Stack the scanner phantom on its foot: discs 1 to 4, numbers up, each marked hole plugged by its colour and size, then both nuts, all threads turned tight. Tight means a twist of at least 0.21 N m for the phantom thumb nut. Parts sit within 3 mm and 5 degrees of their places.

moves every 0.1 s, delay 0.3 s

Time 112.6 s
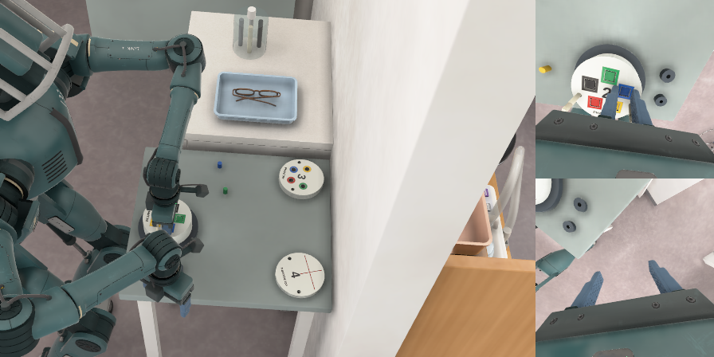C553 R467848422500600500585500448080e410779375 L461868483500600500492500400022e469794555

L559504534502496488540e497495523
L559504534502496488540e497497520
L559503534501496488540e497500518
L558504533501496488537e497503517
L558503533501497487500e497503515
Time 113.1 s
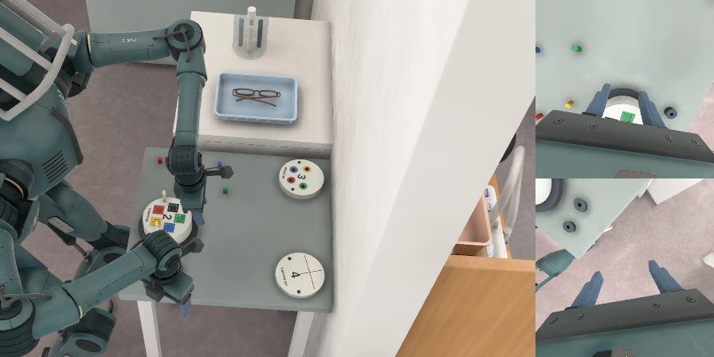C553 R467848422500600500585500448080e410779375 L484867495517599503498503400054e468790565

L557503533501497487500e498506512
L558503534500496487500e498507511
L558503533500496488500e499507506
L557502533500497488500
L557502532500497487500
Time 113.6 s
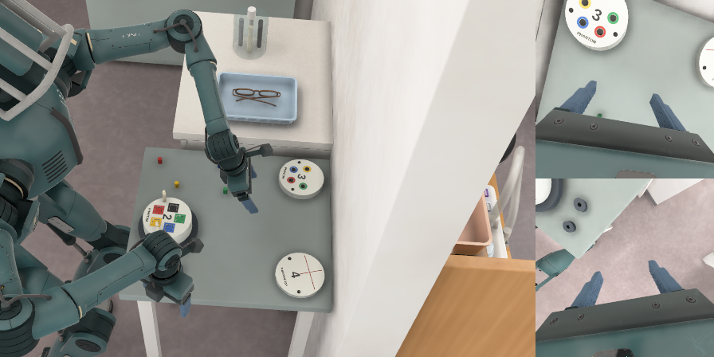C553 R467848422500600500585500448080e410779375 L516869513538592506506504400099e467792574

L557503532500497487500
L548502527500498489500
L535501519499498492500
L521501510499499495500
L509504503
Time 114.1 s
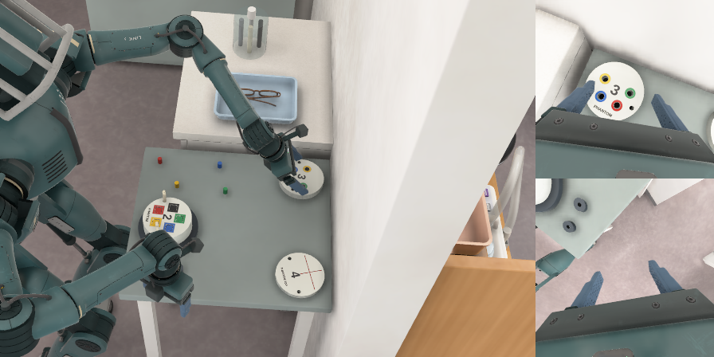C553 R467848422500600500585500448080e410779375 L547871530557581509513502401100e467798575

L502504500
L500503499
hold
hold
hold
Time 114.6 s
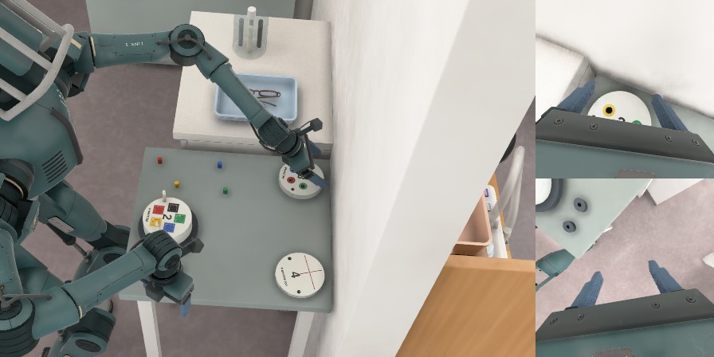C553 R467848422500600500585500448080e410779375 L557873536563577509515500401100e467802573

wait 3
L499500500
hold
L500500500
hold
hold
L500506498
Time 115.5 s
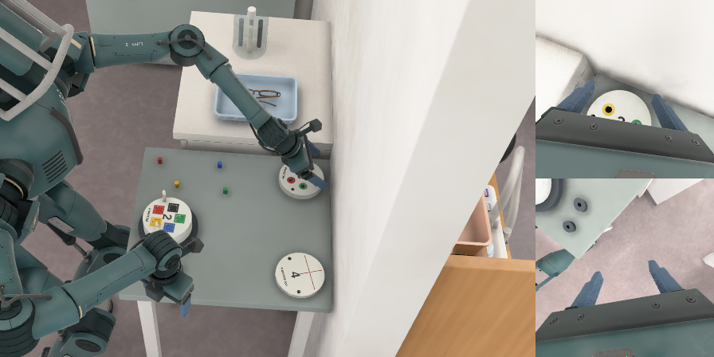C553 R467848422500600500585500448080e410779375 L557873536563577509515500401100e467802573

L500511497
L497514496
L493513495
L485509490
L479505484
L475504479e500492500
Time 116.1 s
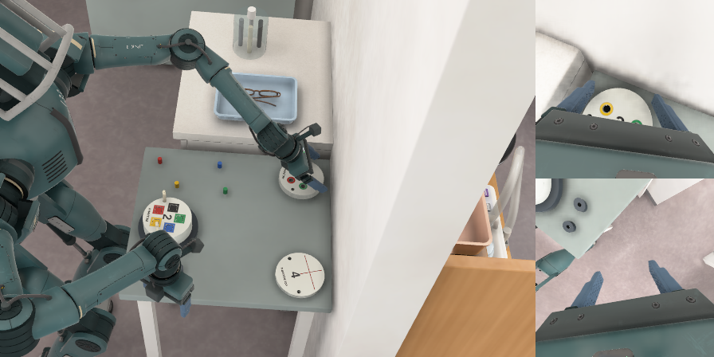C553 R467848422500600500585500448080e410779375 L557877535563577509515500401100e467805572

L475504479500500501497
L475503479499500501496
L475502479
L475502480500500501503
L477501481
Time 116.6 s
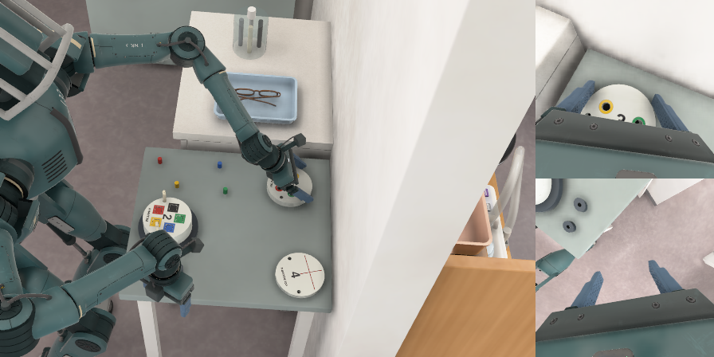C553 R467848422500600500585500448080e410779375 L547879527564576510515501401101e467802572

L482501485
L487501489
L493501494
L497501497
hold
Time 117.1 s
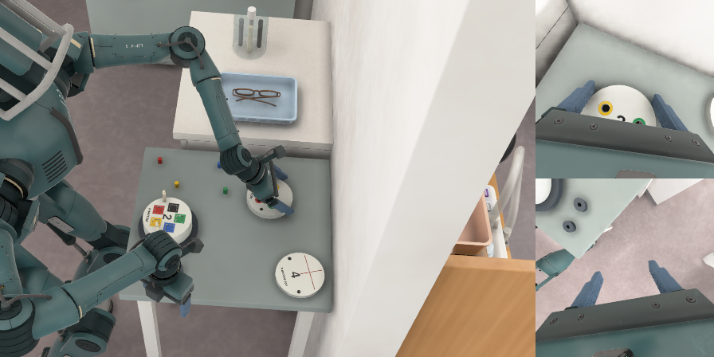C553 R467848422500600500585500448080e410779375 L535879518564576510515500401100e468802570

hold
R506503509501500499500 L503495501
R512506521503499499500 L504489501500501501500
R520511535505498498500 L504486501503510505500
R527515546507498497500e535498524 L499488501507521511500
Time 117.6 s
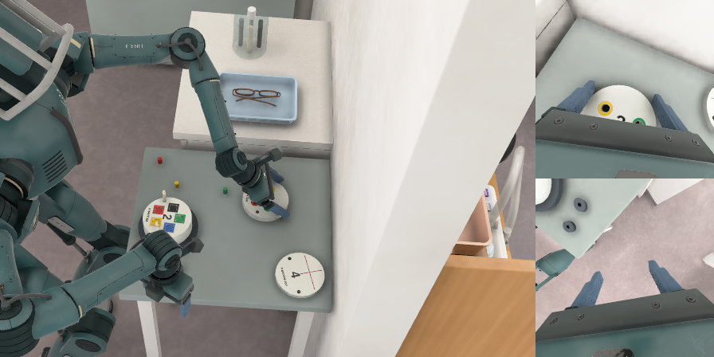C553 R467848422500600500585500448080e410779375 L533879516564577510515500401100e468802570

R530516552507498496500 L496489503509530515500
R531516553508498496500 L493491505509536516480
R530516552508498496500 L491494508507539514500
R530516551508498496500 L490498511506540512500
R530515551507497496500 L489500514503540510500
